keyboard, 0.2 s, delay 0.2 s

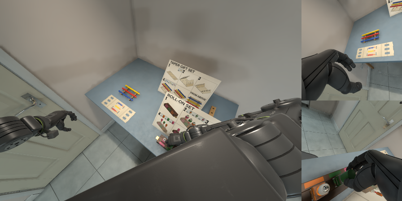R 131 665 135, 1 100 -2, -100 1 7, 16, tips 12 25 104, 21 53 105, 5 53 105, -9 34 48, -18 34 44. L -365 439 178, 0 100 0, 5 0 -100, 36, tips 13 -15 104, 20 -63 105, 6 -63 105, -8 -34 55, -18 -32 50. Base. Camera 759, 0 82 58, 100 0 0

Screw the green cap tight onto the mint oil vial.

R> r1 w1 e22 x15 L> x1
